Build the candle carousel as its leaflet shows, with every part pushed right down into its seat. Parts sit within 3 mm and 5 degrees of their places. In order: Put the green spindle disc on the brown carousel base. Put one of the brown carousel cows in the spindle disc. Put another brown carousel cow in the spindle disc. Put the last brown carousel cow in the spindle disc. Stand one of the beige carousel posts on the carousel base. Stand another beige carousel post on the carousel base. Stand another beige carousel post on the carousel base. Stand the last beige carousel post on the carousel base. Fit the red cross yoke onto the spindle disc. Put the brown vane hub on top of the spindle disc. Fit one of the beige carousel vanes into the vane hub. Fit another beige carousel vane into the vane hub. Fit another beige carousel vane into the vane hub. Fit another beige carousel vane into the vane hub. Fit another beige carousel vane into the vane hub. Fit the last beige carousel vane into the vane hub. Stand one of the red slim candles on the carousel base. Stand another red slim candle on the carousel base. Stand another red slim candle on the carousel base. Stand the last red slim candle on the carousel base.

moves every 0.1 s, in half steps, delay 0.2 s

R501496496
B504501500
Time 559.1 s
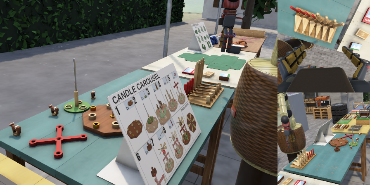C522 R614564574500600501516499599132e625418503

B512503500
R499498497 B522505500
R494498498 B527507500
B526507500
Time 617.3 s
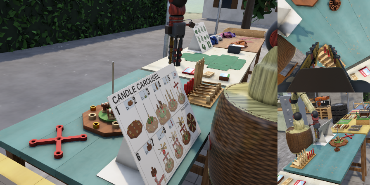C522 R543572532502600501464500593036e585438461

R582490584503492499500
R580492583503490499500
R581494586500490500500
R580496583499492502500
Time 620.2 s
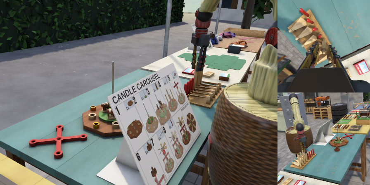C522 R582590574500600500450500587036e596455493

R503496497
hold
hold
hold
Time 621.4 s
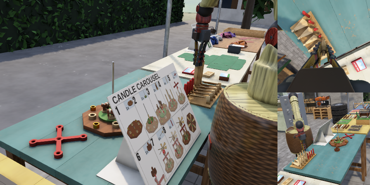C522 R581580573499600501450499587016e596451489

R441430436
R428454424
R423480415
R421496415
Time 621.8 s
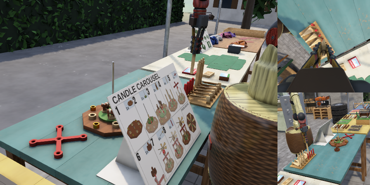C522 R572564563500600501450499587016e595441477

R423508413
R423514413
R423516413
R421516415
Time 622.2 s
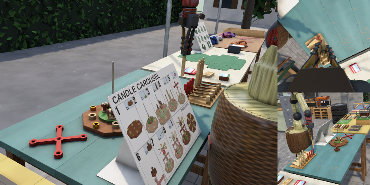C522 R556564546500600501450499587016e590436466

R421516415
R422516413
R423516413497498501500
R423514413
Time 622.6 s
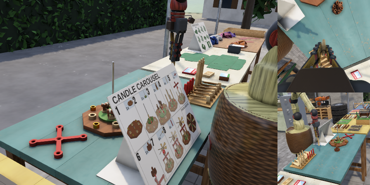C522 R539568529500600501450499587016e586435459

R423516415
R421516415
R421518415
R422518413
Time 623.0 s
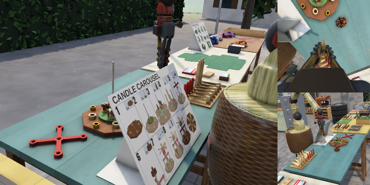C522 R524571512500600500450500586016e580435454

R423520415
R424522418
R432524425
R442526434
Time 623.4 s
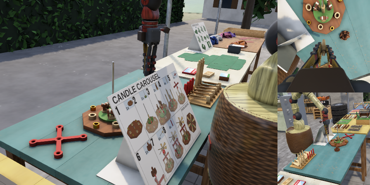C522 R508576495500600500450500586016e573437450

R459528453
R474528470
R487516487
R497504497
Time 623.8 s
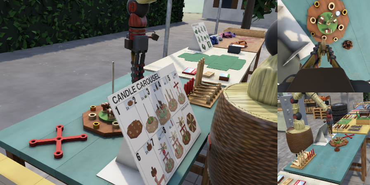C522 R497582483500600500450500586016e565440447

hold
hold
R503498499
hold
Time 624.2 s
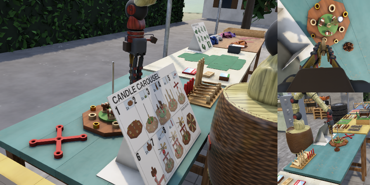C522 R496583482499600499450500586016e563441447

hold
R499498502
R496500505
R496502505
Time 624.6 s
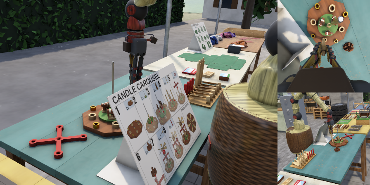C522 R496583482499600499450500586016e563441447

R499504502
R502506501
R503510499
R503514499
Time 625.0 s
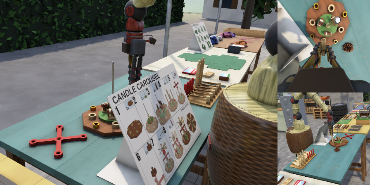C522 R495585483500600499450500586016e562442448

R503518499
R503518499
R503516499
R503508499
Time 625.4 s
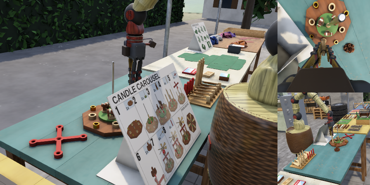C522 R495588483500600499450500586016e560444449

R503506499
hold
hold
R503502499499500502513
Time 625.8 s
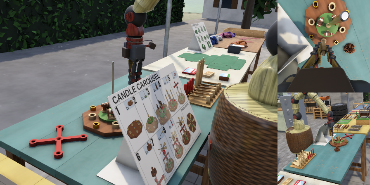C522 R495589483500600499450500586016e559445449

R503500499
hold
hold
hold
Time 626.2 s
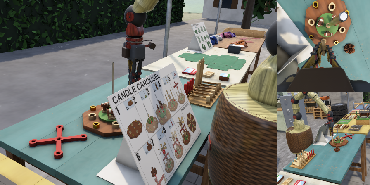C522 R495589483499600499450501586016e559445450

hold
R504494499
hold
hold
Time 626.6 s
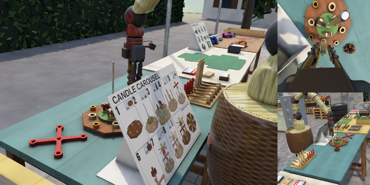C522 R495590483499600499450500586029e559445450

Re506522496
hold
Re501518496
hold
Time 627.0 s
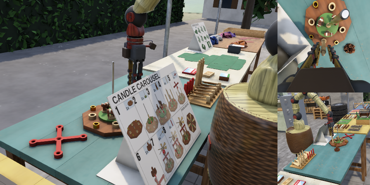C522 R495589483499600499450500586029e560445449

hold
R501472498
R502444501
R507412504
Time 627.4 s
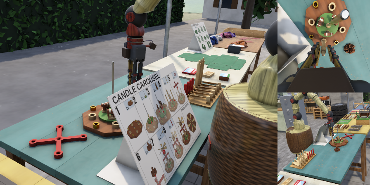C522 R495589483499600499450500586029e561446449

R518404515
R539422540
R566456568
R582482584
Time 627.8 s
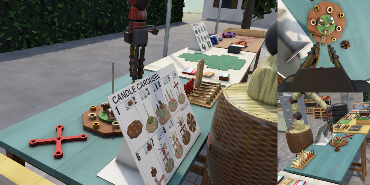C522 R497573485498600499450499586029e568439445

R584490589e527502526
R584494589
R585496587
R585496585
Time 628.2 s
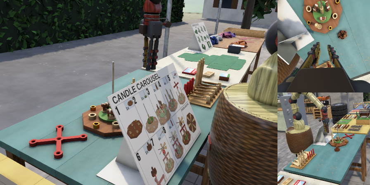C522 R512569502498600499450500586029e577436448

R585500585
R585500585
R583498587503502497507
R583496587
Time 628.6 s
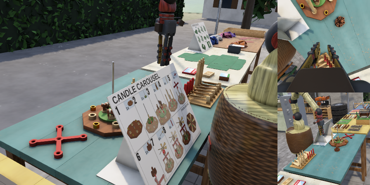C522 R529569520498600499450500586029e582437455

R584498585
R585498585
R585498585
R585498587
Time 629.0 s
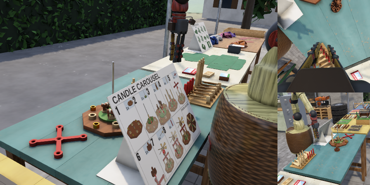C522 R545569538499600499450500587030e586438462

R585498587
R585498587
R585500585
R583502587
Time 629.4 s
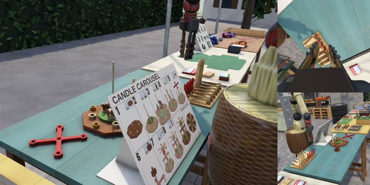C522 R562569556499600499450500587036e590441472

R582504584
R575508578
R566514566
R546522545
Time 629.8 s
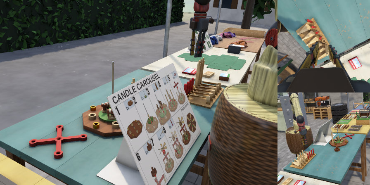C522 R578570574499600499450500587036e595446484

R529524527
R514518509
hold
hold
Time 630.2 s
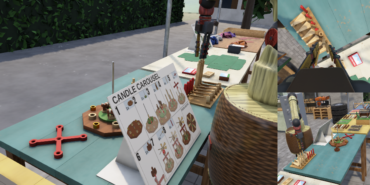C522 R587574583500600500450500587036e599452492

R501496498
hold
R501510498e497502514
R501530498
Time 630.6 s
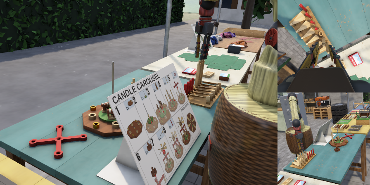C522 R587575583500600500450500587036e599452493

R501550496502500501500
R501566496
R501558496502500501464
R501546496
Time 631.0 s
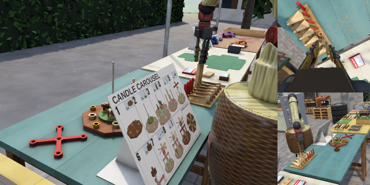C522 R587583583500600500450500587036e598454496

R501528496
hold
hold
hold
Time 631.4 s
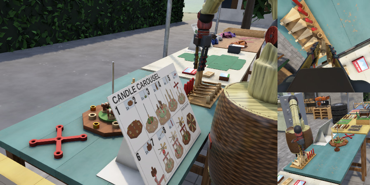C522 R587592583500600501450499587028e598459499

hold
hold
R501472498
R494448492
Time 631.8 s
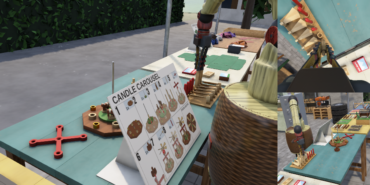C522 R587592583500600501450499587016e598459499

R465440472
R434456446
R412472435
R406480433
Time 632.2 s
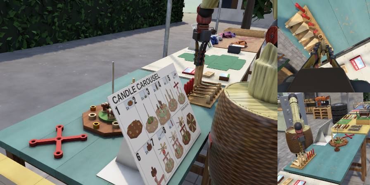C522 R582583579499600501450499587016e597454495

R405490430
R408492429
R408494429
R405492430
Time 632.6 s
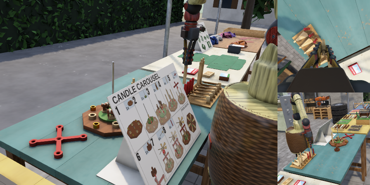C522 R563581566500600501450499587015e589448486

R404494428
R403494430
R406494429
R407494431
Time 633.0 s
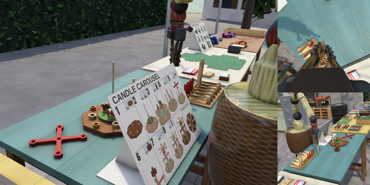C522 R543580552500600501450499587015e581445478

R407494431
R405494430
R403494430
R404494428
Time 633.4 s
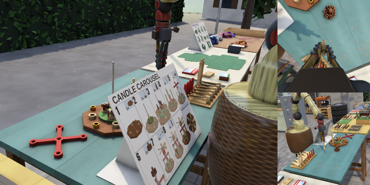C522 R524579538500600501450499587015e574444472

R406494429
R405494430
R404494432
R404494432
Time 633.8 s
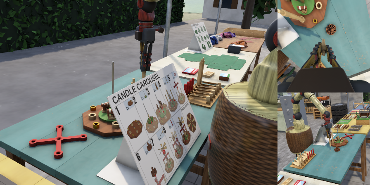C522 R504579523500600501450499587015e565445466

R405496430
R407498431
R414504436
R425508446
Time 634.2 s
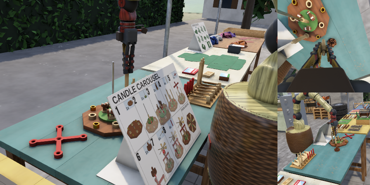C522 R484578509500600501450500587015e556447461

R447516461
R466520474
R485514487
hold
